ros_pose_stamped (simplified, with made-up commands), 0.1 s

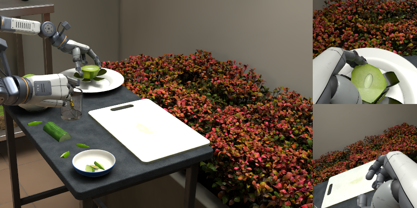R 417 16 253, -15 86 -49, 95 26 15, 16, tips 17 25 106, 17 69 107, 6 43 74, -10 41 67, -21 39 59. L 275 633 63, 49 -27 -83, -50 -87 0, 72, tips 16 -4 124, 24 -91 125, 6 -91 125, -10 -43 56, -22 -42 51. Camera 863 -1000 722, -17 89 -42, 98 21 5
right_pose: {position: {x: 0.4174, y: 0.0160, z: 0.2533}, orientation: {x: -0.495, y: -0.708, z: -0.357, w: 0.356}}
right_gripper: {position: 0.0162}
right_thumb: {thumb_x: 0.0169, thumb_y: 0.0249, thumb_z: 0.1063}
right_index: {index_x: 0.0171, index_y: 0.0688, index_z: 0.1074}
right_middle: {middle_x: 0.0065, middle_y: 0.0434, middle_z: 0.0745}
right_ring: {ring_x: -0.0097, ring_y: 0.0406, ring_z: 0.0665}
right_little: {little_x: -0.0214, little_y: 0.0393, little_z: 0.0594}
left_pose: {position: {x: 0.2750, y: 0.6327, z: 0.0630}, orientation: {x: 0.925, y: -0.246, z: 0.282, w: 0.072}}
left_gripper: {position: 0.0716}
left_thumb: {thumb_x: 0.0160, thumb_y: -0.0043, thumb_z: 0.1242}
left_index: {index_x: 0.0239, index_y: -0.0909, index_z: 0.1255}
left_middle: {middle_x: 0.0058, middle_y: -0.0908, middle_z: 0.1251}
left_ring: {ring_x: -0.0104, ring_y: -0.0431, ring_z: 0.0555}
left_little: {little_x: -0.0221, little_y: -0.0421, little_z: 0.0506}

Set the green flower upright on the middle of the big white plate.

right_pose: {position: {x: 0.4174, y: 0.0158, z: 0.2533}, orientation: {x: -0.495, y: -0.708, z: -0.357, w: 0.356}}
right_gripper: {position: 0.0167}
right_thumb: {thumb_x: 0.0168, thumb_y: 0.0243, thumb_z: 0.1063}
right_index: {index_x: 0.0169, index_y: 0.0687, index_z: 0.1074}
right_middle: {middle_x: 0.0065, middle_y: 0.0435, middle_z: 0.0746}
right_ring: {ring_x: -0.0098, ring_y: 0.0406, ring_z: 0.0665}
right_little: {little_x: -0.0204, little_y: 0.0393, little_z: 0.0594}
left_pose: {position: {x: 0.2750, y: 0.6327, z: 0.0540}, orientation: {x: 0.925, y: -0.246, z: 0.282, w: 0.072}}
left_gripper: {position: 0.0567}
left_thumb: {thumb_x: 0.0175, thumb_y: -0.0221, thumb_z: 0.1234}
left_index: {index_x: 0.0237, index_y: -0.0813, index_z: 0.1252}
left_middle: {middle_x: 0.0058, middle_y: -0.0836, middle_z: 0.1251}
left_ring: {ring_x: -0.0107, ring_y: -0.0433, ring_z: 0.0553}
left_little: {little_x: -0.0217, little_y: -0.0421, little_z: 0.0505}
